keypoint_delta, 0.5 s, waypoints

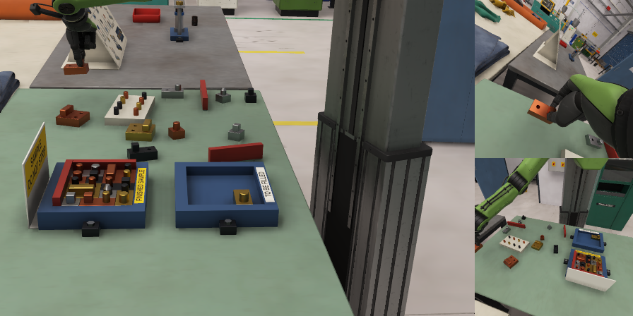R -395 454 1689, 1 100 8, 8 -9 99, 1, tips 15 36 124, 17 60 125, 6 45 63, -10 43 55. Base. Camera 558, 1 39 92, 100 -4 0

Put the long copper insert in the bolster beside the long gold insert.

R502500506481497528462494514t505530486i505472486m500500500r500499500 B500500500
